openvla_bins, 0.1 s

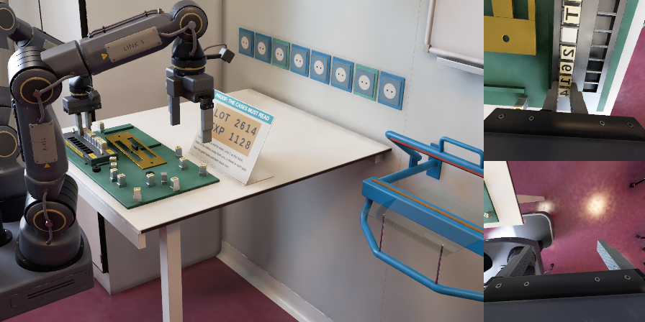R -107 -69 1328, -2 91 41, 60 34 -73, 110. L -513 -98 2086, -1 91 41, -81 23 -54, 17. Base. Camera 818, 1 -91 -41

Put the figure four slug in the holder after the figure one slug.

128 128 128 128 128 128 255 128 128 128 128 128 128 65 128 128 128
